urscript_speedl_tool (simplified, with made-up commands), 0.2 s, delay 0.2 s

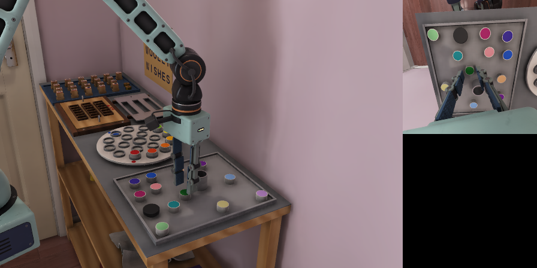R -25 512 793, -1 100 1, -68 -1 74, 36. Camera 568, 1 44 90, 100 -3 0

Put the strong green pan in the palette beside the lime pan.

speedl(in_tool([0.000, 0.000, 0.000, 0.00, 0.00, 0.00]), a=5)
rq_move(188)
